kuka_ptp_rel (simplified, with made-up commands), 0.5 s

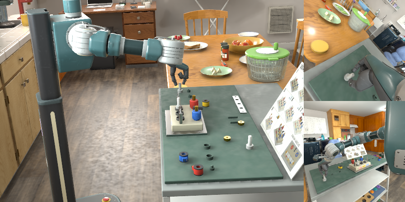R joints 80 24 -99 105 40 -77 90, 541 36 865, 0 1 -100, 100 0 0, 14, tips 15 27 124, 15 67 126, 7 43 74, -10 41 66, -21 39 59. Torso joints 677. Base. Camera -216 -1800 1548, 29 88 -36, 94 -33 -5

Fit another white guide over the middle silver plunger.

PTP_REL {A1 -0.72, A2 -0.04, A3 -0.29, A4 -0.48, A5 -0.79, A6 0.52, A7 0.10}
GRIP(8.6)
SET_thumb({thumb_x -0.7, thumb_y 4.9, thumb_z 0.0})
SET_index({index_x -0.5, index_y -6.9, index_z 0.0})
